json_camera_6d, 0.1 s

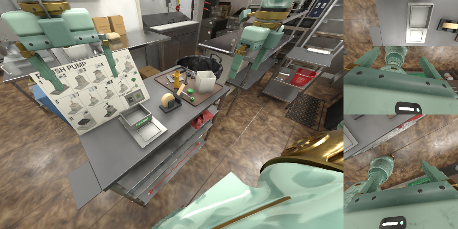R 248 -152 391, 0 69 73, 86 -37 35, 110. L -202 -89 277, 0 69 73, 86 -37 35, 110. Base. Head -30 47. Camera 478, 0 -69 -73
{"right": {"position": [0.248, -0.152, 0.391], "rotation": [-0.505, -0.628, 0.592, 0.863, -0.368, 0.346], "gripper": 0.110}, "left": {"position": [-0.202, -0.089, 0.277], "rotation": [-0.506, -0.628, 0.592, 0.862, -0.369, 0.347], "gripper": 0.110}, "base": [0.000, 0.000, 0.000], "head": [-0.530, 0.815]}

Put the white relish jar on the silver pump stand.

{"right": {"position": [0.248, -0.152, 0.392], "rotation": [-0.505, -0.628, 0.592, 0.863, -0.368, 0.347], "gripper": 0.110}, "left": {"position": [-0.202, -0.090, 0.278], "rotation": [-0.506, -0.627, 0.592, 0.862, -0.368, 0.347], "gripper": 0.110}, "base": [0.011, -0.032, 0.004], "head": [-0.530, 0.815]}
